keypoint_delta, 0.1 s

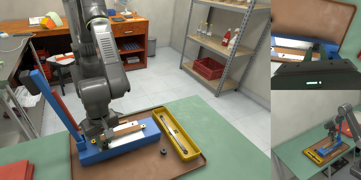R -115 478 335, 0 100 1, -82 0 -57, 25. Base. Camera 573, 0 59 80, 100 1 0

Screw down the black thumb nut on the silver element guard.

R499500500511499512490499489 B500500500
